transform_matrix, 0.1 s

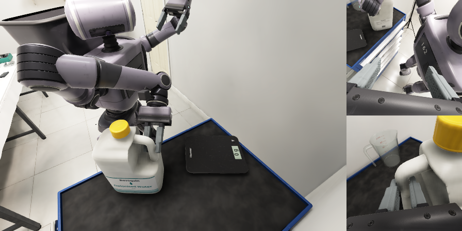R 394 -410 172, 11 -84 -53, -99 -14 1, 24. L 316 80 367, -30 -68 -68, -93 36 5, 94. Camera 547 -655 546, -23 71 -67, 96 26 -6
right matrix: 0.082 -0.990 0.114 0.394 -0.527 -0.141 -0.838 -0.410 0.846 0.009 -0.533 0.172; gripper: 0.024
left matrix: -0.208 -0.932 -0.296 0.316 -0.644 0.358 -0.676 0.080 0.736 0.050 -0.675 0.367; gripper: 0.094

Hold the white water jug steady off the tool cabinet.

right matrix: 0.089 -0.989 0.114 0.394 -0.522 -0.144 -0.841 -0.410 0.848 0.015 -0.529 0.190; gripper: 0.000
